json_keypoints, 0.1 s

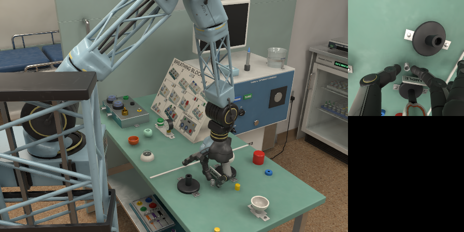R 221 -484 33, 3 3 -100, 79 61 5, 24, tips 0 -25 176, 30 124 157, 0 22 178, -30 122 159. Base. Camera -779 -287 790, 89 -4 -45, -5 -100 0
{"arm": {"points": [216.7, -487.6, 153.1, 203.4, -497.2, 32.3, 237.9, -470.4, 34.2], "thumb": [0.0, -24.8, 176.2], "index": [30.3, 124.3, 157.1], "middle": [0.0, 22.2, 178.3], "ring": [-30.3, 122.3, 159.2]}, "base": [0.0, 0.0, 0.000]}

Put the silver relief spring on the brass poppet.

{"arm": {"points": [216.7, -487.5, 153.2, 207.4, -494.1, 32.6, 234.0, -473.3, 34.1], "thumb": [0.0, -18.9, 176.2], "index": [30.3, 124.3, 157.0], "middle": [0.0, 16.2, 178.3], "ring": [-30.3, 124.3, 157.2]}}
